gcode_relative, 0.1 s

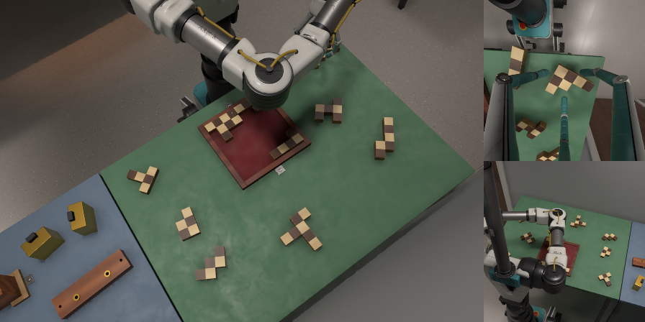R 264 211 45, 0 0 -100, 45 89 0, 73, tips 0 -43 199, 37 22 199, -37 21 199. Base. Camera 796 -373 961, -35 17 -92, 57 82 -7

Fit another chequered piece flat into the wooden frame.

G91 G1 X0.3 Y-1.0 Z-2.4 A0.1 B0.1 C0.5 S74.0
